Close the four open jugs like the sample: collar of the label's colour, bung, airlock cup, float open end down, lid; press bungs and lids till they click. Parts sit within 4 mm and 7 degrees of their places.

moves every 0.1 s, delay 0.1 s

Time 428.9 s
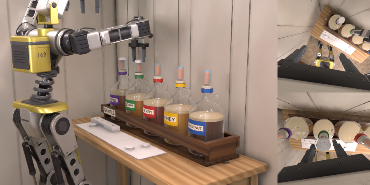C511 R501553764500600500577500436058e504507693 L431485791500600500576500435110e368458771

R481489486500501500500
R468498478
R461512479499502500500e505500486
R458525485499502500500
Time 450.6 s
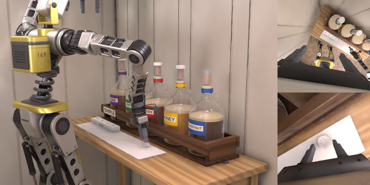C511 R506639676517598505527500404058e501530627 L431485791500600500576500435110e368458771

R502510501
R503519501
R503518501
R502511501
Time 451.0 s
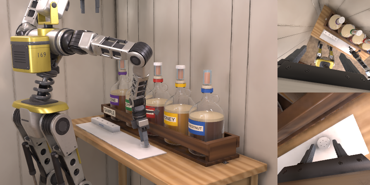C511 R507645676517598504527500404058e502532630 L431485791500600500576500435110e368458771

R501505501
hold
hold
R500500500500500500476
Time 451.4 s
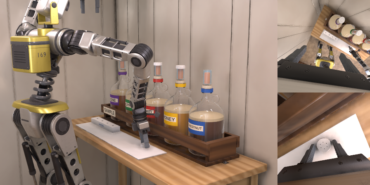C511 R508647676517598505527500404058e503534632 L431485791500600500576500435110e368458771

hold
hold
hold
R500498500
R500490501
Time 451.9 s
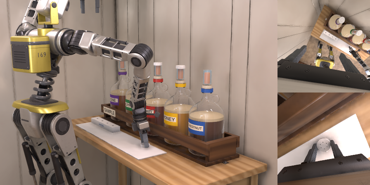C511 R508647676517598505527500404044e503534632 L431485791500600500576500435110e368458771

R500479503
R500466507500501500500
R500456511
R500450513500502500500
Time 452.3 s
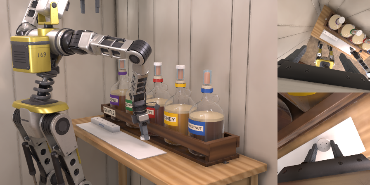C511 R508635678517598504526500404044e501530627 L431485791500600500576500435110e368458771

R502447512500503500500
R504446510500503501500
R506446508500502501500
R508446507500503500500
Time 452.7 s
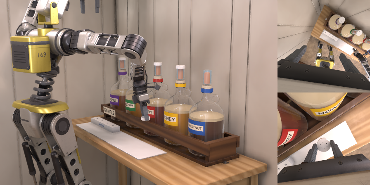C511 R509612683517599504523500403044e496524619 L431485791500600500576500435110e368458771

R510446505499504500500
R513446502499503500500e492498491
R516446499500503500500e493500493
R518448497500504500500e496500495
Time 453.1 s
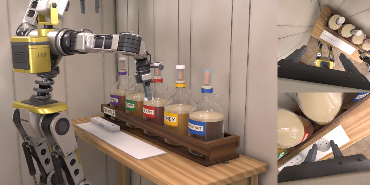C511 R513588685517598503518500402044e492521614 L431485791500600500576500435110e368458771

R521449494500504500500e499499499
R526451491500504500500e501499501
R529454487500504500500e502499503
R532458484499504500500e504499504
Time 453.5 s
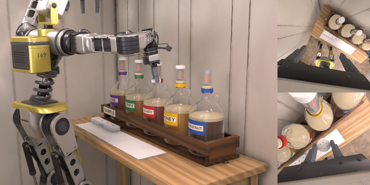C511 R523566681517598503513501401044e491521612 L431485791500600500576500435110e368459771

R535461481499504500500e505498505
R538466478500504500500e505498505
R541472475500504499500e506498507
R543479473499503499500
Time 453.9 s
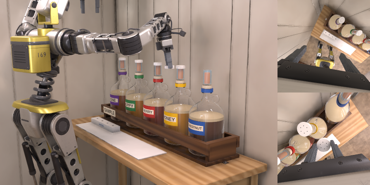C511 R539550672516599502507501400044e493520614 L431485791500600500576500435110e368458771

R545485472499503499500
R546492471500504499500
R546498470500504499500
R545503470499503499500
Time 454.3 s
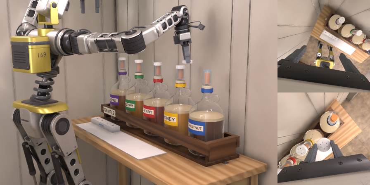C511 R558544660516599501502501400044e496519618 L431485791500600500576500435110e368458771

R542508473499502499500
R534510479499502499500
R524508485499502498500
R513505492
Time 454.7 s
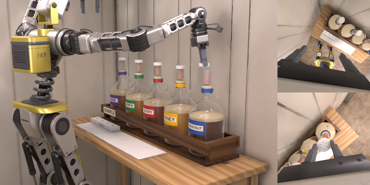C511 R574547649516599500498501400044e501518625 L431485791500600500576500435110e368458771

hold
hold
R500500500
R500501500
R500504500
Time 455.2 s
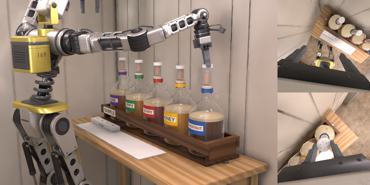C511 R576548648518598499498500400044e502518627 L431485791500600500576500435110e368458771

R500508500
R499511500
R499512500
R500511500
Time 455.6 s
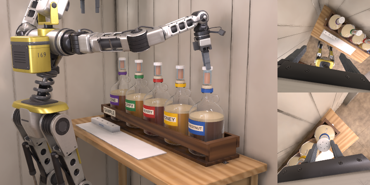C511 R576551648518598499498500400044e501518626 L431485791500600500576500435110e368458771

R501510500
R501512500
R501515500
hold
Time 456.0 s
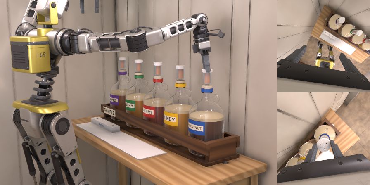C511 R576553648519598500498500400044e501519625 L430485791500600500576500435110e368458771

hold
R501513499
hold
R501512499
R501506499
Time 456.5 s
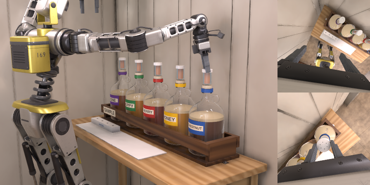C511 R576554648519598500498500400044e500519624 L430485791500600500576500435110e368458771

R500501500500500503514
R500500500500500502500
hold
hold
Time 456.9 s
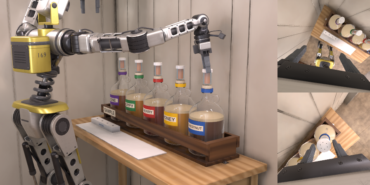C511 R576554648517599500498500400058e501519625 L431485791500600500576500435110e368458771

R499498500
R500492500
R498485500
R487481502
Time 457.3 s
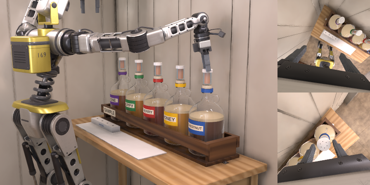C511 R576551648517598500498500400058e501519625 L431485791500600500576500435110e368458771

R475480503500500500540
R467484503500500500540
R462489503500500500540
R461493504
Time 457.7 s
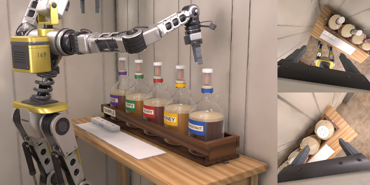C511 R564543650518598500498500400109e497519620 L431485791500600500576500435110e368458771

R463495504e486507483 Le500499500
R471497503
R479498502
R489500501
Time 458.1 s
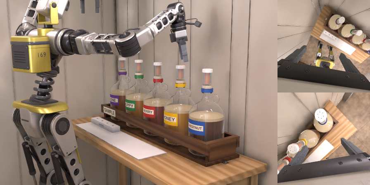C511 R550541651518598500498500400110e491521612 L431485791500600500576500435110e368458771

hold
hold
R500500500
hold
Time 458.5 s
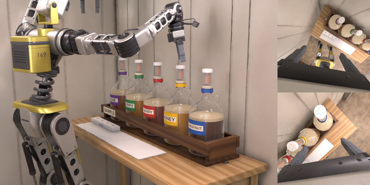C511 R548541651518598500498500400110e490522611 L431485791500600500576500435110e368458771

hold
hold
hold
hold
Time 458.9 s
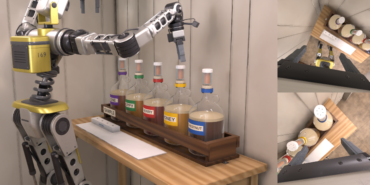C511 R548541651517598500498500400110e490522611 L431485791500600500576500435110e368458771

hold
hold
hold
hold
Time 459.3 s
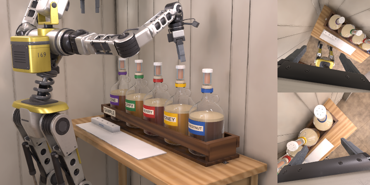C511 R548541651517598500498500400110e490522611 L431485791500600500576500435110e368458771

done
